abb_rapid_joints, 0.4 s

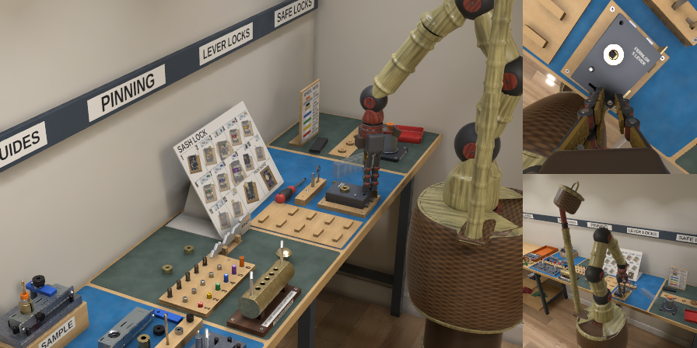R joints -3 -17 37 126 1 34 -41, 345 19 68, 0 1 -100, 69 -73 -1, 17. Torso joints 177. Base. Camera -401 2091 1137, 43 -79 -43, -88 -48 0
MoveAbsJ [-2.9,-17.3,37.3,126.4,0.8,33.5,-41.0], vmax, fine, tool0;
g_MoveTo 17.3;
Set_torso [176.5];
Set_base [0.0,0.0,0.0];

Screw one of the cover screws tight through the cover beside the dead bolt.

MoveAbsJ [-3.3,-17.9,37.5,127.0,0.8,33.5,-97.4], vmax, fine, tool0;
Set_base [0.0,0.2,0.0];
